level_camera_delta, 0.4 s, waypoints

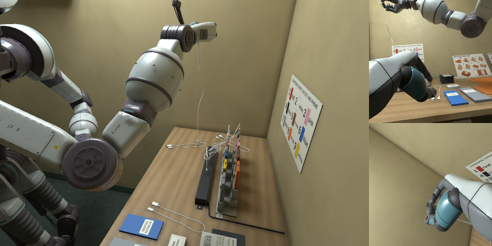R 58 32 951, -16 0 99, 99 1 16, 2, tips 25 42 133, 27 73 135, 9 56 78. L -287 584 725, 54 56 -63, -72 70 0, 10, tips 21 -37 153, 23 -80 155, 9 -54 92. Base. Camera 718, 1 44 90, 100 -2 0

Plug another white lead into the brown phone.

R502501505500500500498t501506498i501492496m500500500 L501500503500500500500t500500500i500500500m500500500 B501502501
